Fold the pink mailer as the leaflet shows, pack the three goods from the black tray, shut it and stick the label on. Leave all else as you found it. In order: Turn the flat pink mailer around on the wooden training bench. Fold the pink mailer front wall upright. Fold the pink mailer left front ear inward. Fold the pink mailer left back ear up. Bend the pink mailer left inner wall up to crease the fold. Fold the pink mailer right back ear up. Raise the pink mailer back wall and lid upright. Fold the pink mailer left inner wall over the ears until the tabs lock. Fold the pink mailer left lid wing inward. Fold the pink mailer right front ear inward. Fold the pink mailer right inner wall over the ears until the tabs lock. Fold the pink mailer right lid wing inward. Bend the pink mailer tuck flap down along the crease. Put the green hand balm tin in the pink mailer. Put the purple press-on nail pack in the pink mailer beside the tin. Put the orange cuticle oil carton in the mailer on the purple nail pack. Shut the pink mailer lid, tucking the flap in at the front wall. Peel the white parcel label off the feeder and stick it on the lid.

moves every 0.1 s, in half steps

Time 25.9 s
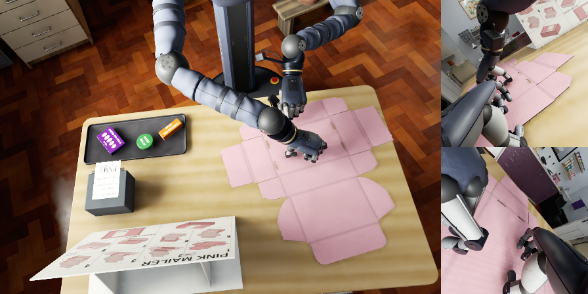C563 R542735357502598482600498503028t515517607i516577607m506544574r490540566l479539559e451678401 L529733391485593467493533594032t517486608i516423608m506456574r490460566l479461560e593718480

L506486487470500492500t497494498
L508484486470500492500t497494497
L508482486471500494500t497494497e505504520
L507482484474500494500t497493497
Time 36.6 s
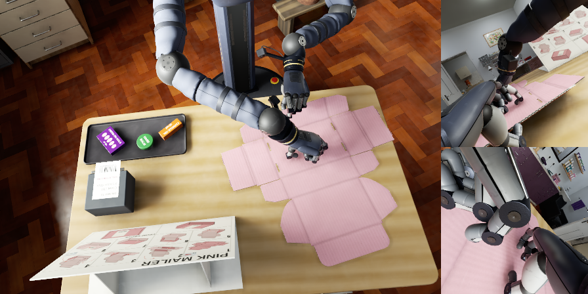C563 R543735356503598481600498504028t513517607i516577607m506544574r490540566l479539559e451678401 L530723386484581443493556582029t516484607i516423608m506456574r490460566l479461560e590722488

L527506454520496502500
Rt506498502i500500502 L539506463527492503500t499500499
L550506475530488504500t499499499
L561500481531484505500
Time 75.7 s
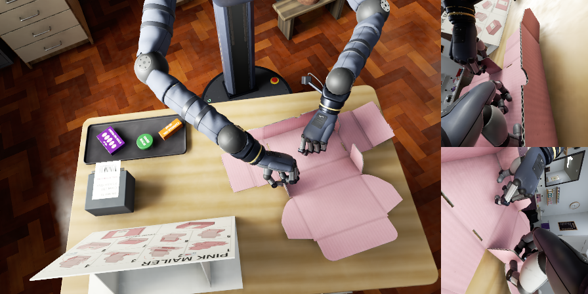C563 R525722329521578441597490522000t518535607i520550608m506545569r490540561l479540555e436677402 L551735364517596480572502570029t515484607i516422607m506457574r490460566l479461559e601695456

R487486538496500498500t500509495i501493495m500500497r500500497l500500498
R485502541496500498500t501510495i502492494m500500497l500500498
R486514543495500499500i502491494m500500497r500501497l500501498
R486524543496500500500
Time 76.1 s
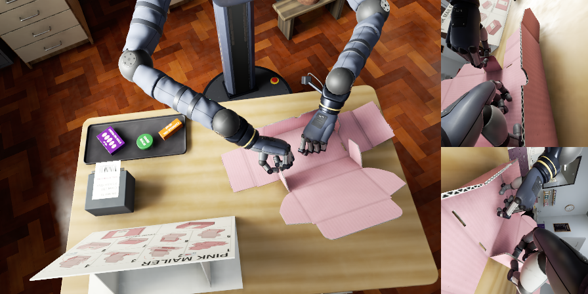C563 R522720339523574437597489522000t516536607i519551608m506545565r490541558l479540552e425676404 L551735364517596480572502570029t515484607i516422607m506457574r490460566l479461559e601695456

R486532543498500501500m500500497l500501499e461502516
R484540540498502501500e466508517
R490542531500506500500t502509496r499501499l500501499
R505536516510518501500
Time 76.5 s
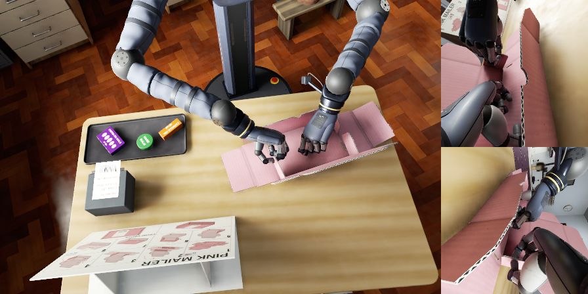C563 R520725348521573435597489519000t516536607i519551608m506545563r490541557l478541551e418678408 L551735364518596480572502570029t515484607i516422607m506457574r490460566l479461559e601695456

R515528503518530503500
R520524495521536504500r500502499 Li499494503
R517530493518532503500
R508540491511518503500
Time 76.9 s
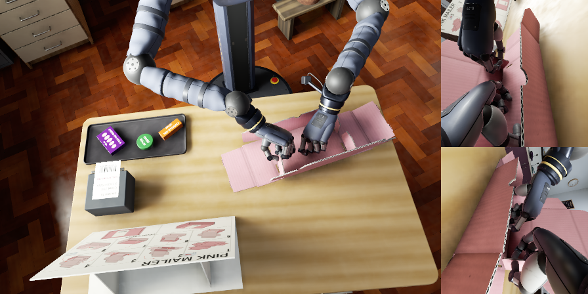C563 R524726349507580440599488496000t514535607i520549607m506546561r490543556l478542551e424685409 L551735364517596480572502570029t515484607i516422608m506457574r490460566l479461559e601695456

R500554488
R494562485i501494496m500499502
R492564482 Li499495503
R491558477
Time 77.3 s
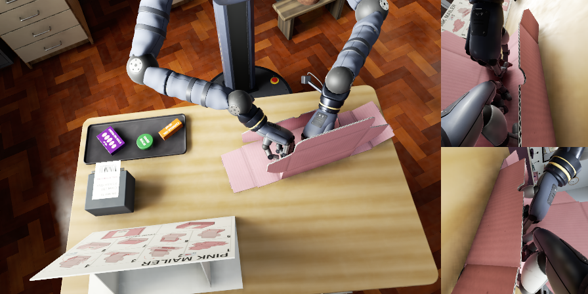C563 R524729351506579439599489496000t513534607i521547606m507545559r490543556l478542551e425688410 L551735364517596479572503570028t514482607i516420608m506457574r490460566l479461559e601695456

Rt506511495
Li500498503
R493538476 Li500499503
Lt505507503
R494532474 Lt505507502i500500502
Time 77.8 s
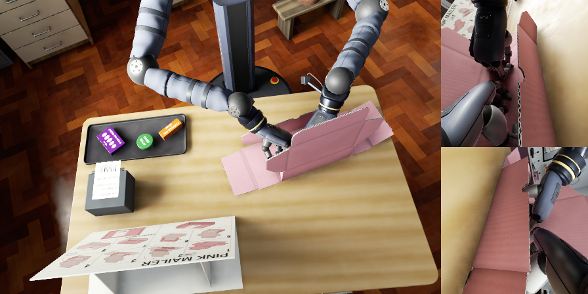C563 R524731351506579439599489496000t512534608i521546606m507545558r490543556l478542551e425689410 L551735364517596479572503570029t514482607i515420608m506457574r490460566l479461559e601695456

R495526471 Li500501502
R496522465 Lt505508502
R496522461 Lt503502501i501504500m500500499r500500499
R495524456505502501500 Lt502496500i501508499m500500497r500500497l500499498
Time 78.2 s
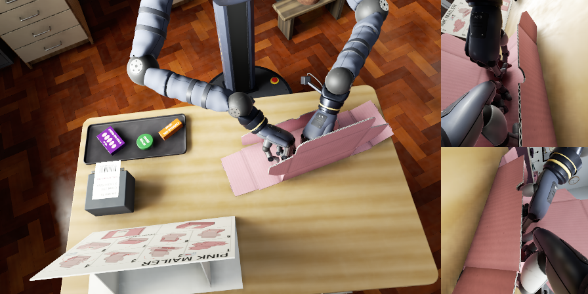C563 R525728349506579439599489496000t514534607i521547606m507545559r490543556l478542551e426687409 L551735364517596479572503570028t514482607i515420608m506457574r490460566l479461559e601695456

R496526454 Lt503492499i502512497l501500497
R496528461 Lt503494499i501510498m500500497r500500497
R495530468 Lt504499500i500505500m500500497r500500497l501500498
R496532477 Lt505503501i500499502m500500497r500500497l500500498
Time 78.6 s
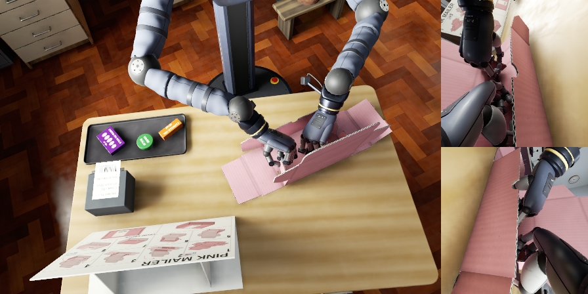C563 R525728345506579439599489495000t514534607i521547606m507545559r490543556l478542551e428686408 L551736364518596480572502570017t511475604i517429604m506456571r490460563l479461556e601695456

Lt505505502i499497503m500500497r500500497l500500498
Lt505505502i499496503m500500497l500499498
Lt505506502r500499499l500499499
Li499495503m500500501r500499500l500499501
R493532481 Lm500500503r500499502l500500502
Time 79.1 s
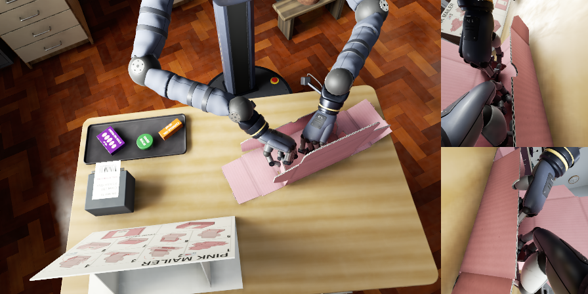C563 R525728345506579439599489495000t514534607i521547606m507545559r490543556l478542551e428686408 L551736364518596480572502569018t511476604i517429604m506456567r490459560l479460554e601695456

R494534485 Lt505507503l500501503
R495536487 L503522501504492500500i499494504m500500503r500500502l500500502
R494536490 L501480497504480500500t505509505i499494505m500500503r500500502l500500502
R494534490 L500438496503478501500t502510506i499493506m500500504r500501503l501501502
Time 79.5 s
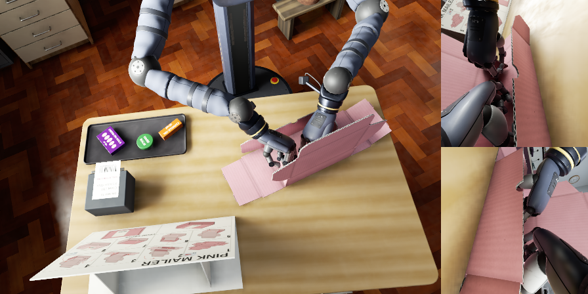C563 R525730345506579439599489495000t514535608i521548607m507545559r490543556l478542551e427687409 L551735365519597483567500574026t515481607i516424607m506457571r490459563l478460557e601695456

L502404499t500507505i499493506r500501503l501501503
R496520500 L513404518501494502500m500500502r500500502l500500501
L526418529505490509500r500500501l500500501e535468505
L544436539512480516500
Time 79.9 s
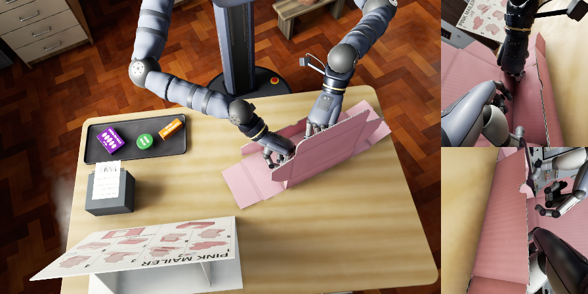C563 R525730344506580440599489495000t514535608i521548607m506546560r490543556l478542551e427687408 L553715368518597486560501580036t515488612i515418613m506457574r490460566l479461559e606689455

L560452551516470523500
L569466559516464528500
L573478562516462528500
R496520500 L575492558513460530500
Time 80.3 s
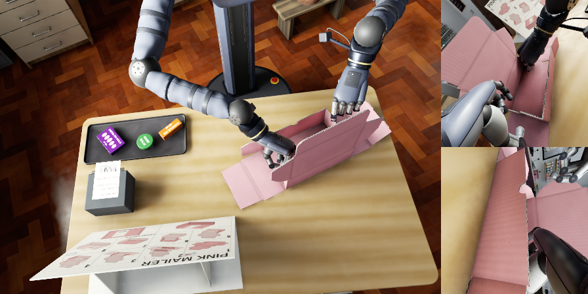C563 R525730344506580440599489495000t514535608i521548607m506546560r490543556l478542551e427687409 L567706381501600498538501592036t515488612i515418613m506457574r490460566l479461559e617688466

L578508554511460531500
L578518554508460530500
L578520554505458529500
L577526553505460532500
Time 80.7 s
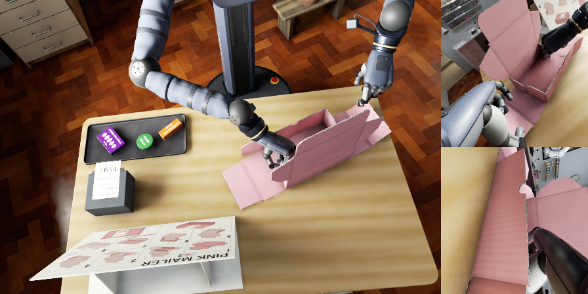C563 R525730344506580440599489495000t514535608i521548607m506546560r490543556l478542551e427687409 L583708394478597500507502600036t515488612i515418613m506457574r490460566l479461559e626690486

L573536550503462533500
L569548548500464535500
L567556544496466537500
Ri500494495 L552546534496474530500
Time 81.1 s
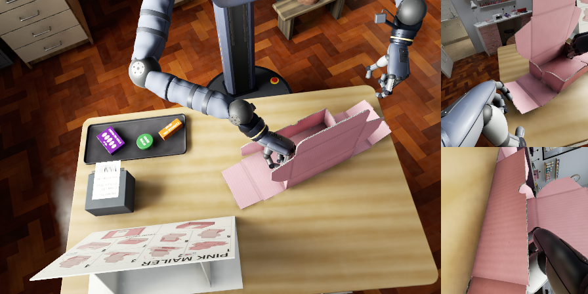C563 R525730345506580440599489495000t514535608i521548607m506546560r490543556l478542551e427687409 L597717404453588490479500598036t515488612i515418613m506457574r490460566l479461559e631688511

L525524515
hold
L497502495500500500500
hold
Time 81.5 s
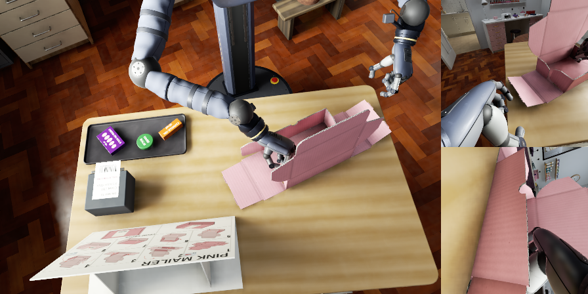C563 R525731345506580440599489495000t514535608i520548607m506546560r490543556l478542551e427687409 L600720406449585487474500597036t515488612i515418613m506457574r490460566l479461559e631687515

hold
hold
hold
L498500501
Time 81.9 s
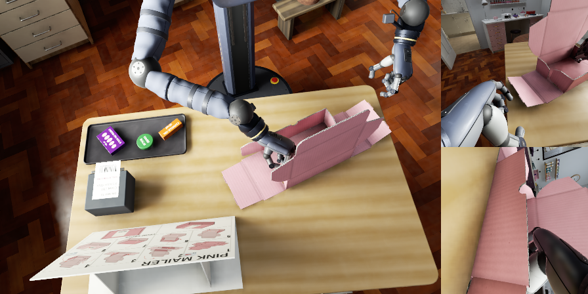C563 R525731345506580440599489495000t514535608i520548607m506546560r490543556l478542551e427687409 L600720406449585486474500597036t515488612i515418613m506457574r490460566l479461559e631687515

L498498504
hold
L500500500
hold
hold
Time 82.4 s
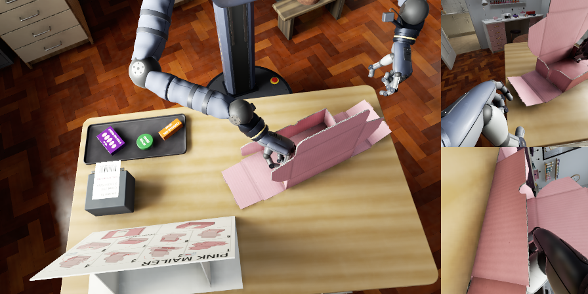C563 R525731345506580440599489495000t514535608i520548607m506546560r490543556l478542551e427687409 L600719407449585486474500597036t515488612i515418613m506457574r490460566l479461559e631687516

L494538501499496505500e494508510
L485572502497492511500
L473572493499494510500
L463552480499498505500
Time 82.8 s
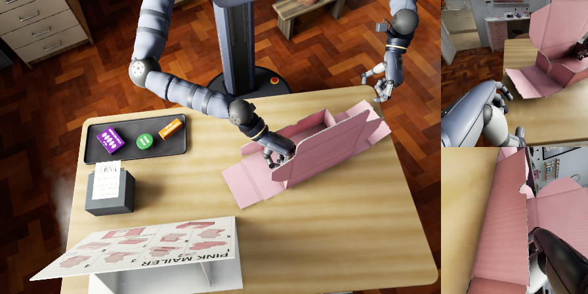C563 R525731345506580440599489495000t514535608i520548607m506546560r490543556l478542551e427687409 L597730407444581484471499596036t515488612i515418613m506457574r490460566l479461559e628692517

L449528472
L441508470
L439498466
L440496468
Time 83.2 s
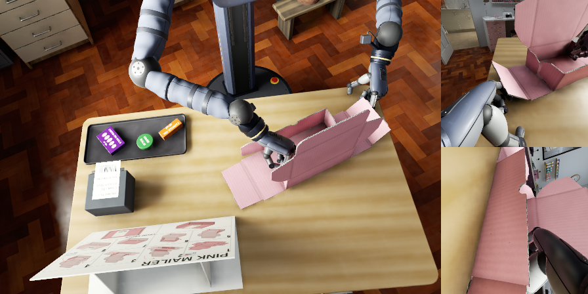C563 R525731345506580440599489495000t514535608i520548607m506546560r490543556l478542551e427687409 L585733400444581483471500596036t515488612i515418613m506457574r490460566l479461559e623701510

L450476469502500496500
L459456473502500492500
Ri501493494 L462446474504500486500
L459446473506500483500
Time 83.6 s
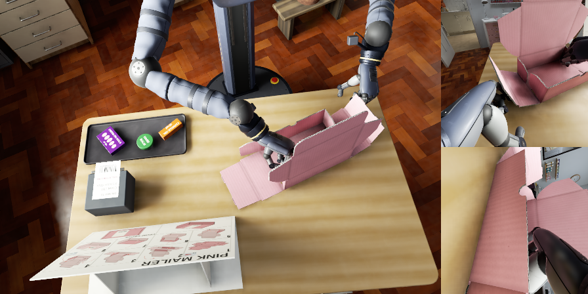C563 R525731345506580440599489495000t514535608i520548607m506546560r490543556l478542551e427687408 L576725395449584484470500595035t515488612i515419613m506457574r490460566l479461559e619704500

L451448468508504477500
L449452465510510473500i500498501
L452456461515520470500
L456460463520530470500
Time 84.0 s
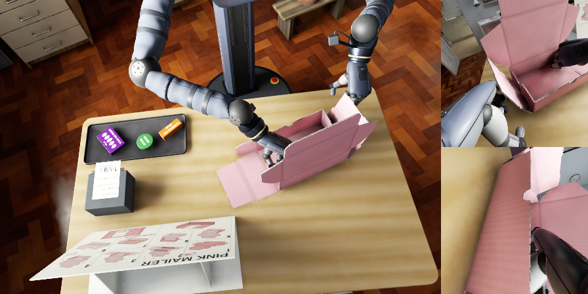C563 R524731344505580440599489495000t515535608i520549607m506545562r490543556l478542551e427687409 L567715388465593493476498597036t515488612i515418613m506457574r490460566l479461559e615701480

Rt502509495 L462472467517540474500
Rt502510495i501496497 L474486471514546476500i501499500
Rt502508497i501497498 L484496477513548479500
Rt502508497 L489502481512548481500
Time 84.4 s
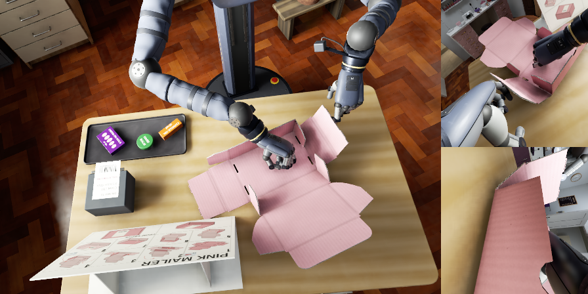C563 R524733344505581441599489494000t517539606i520549606m506545563r490543556l478542551e427687409 L561711383484598513507488599036t515488612i515417614m506457574r490460566l479461559e611692463

Rt502508497i501495497 L492510479509546483500
Rt502507496 L494514478508546482500i500501500
L498518480508548482500
L502518483511548482500
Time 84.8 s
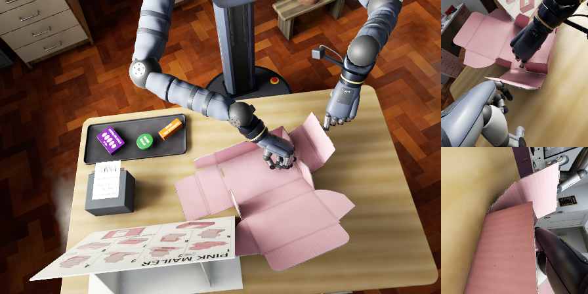C563 R524733344505581441599489494000t517540606i522548606m506545563r490543556l478542551e427687409 L560714378504597522539478589036t515488612i515418614m506457574r490460566l479461559e607687454

L506522483512546484500
Rt501502499i497499500m500501498r500501498l500501499 L509524483512546484500
Rt501500499i498501500m500500501r500500501l500500501 L514528485513548486500i500500499
Ri498501500m500499503r500499502l501499502 L517528485511548487500t501496495i501504493
